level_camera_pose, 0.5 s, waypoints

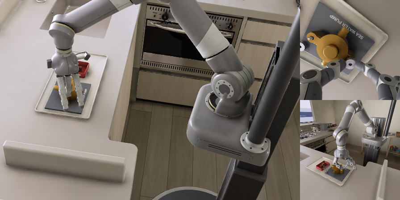R -219 1061 1232, 0 100 0, 43 0 -90, 18, tips 0 -21 175, 30 113 166, 0 20 177, -30 113 167. Camera 1150, 7 66 75, 99 -11 0
R445765558500600500543500410018t500500500i500500500m500500500r500500500

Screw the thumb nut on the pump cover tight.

R445765558500600500442500419003t500527488i500485509m500459478r500485508
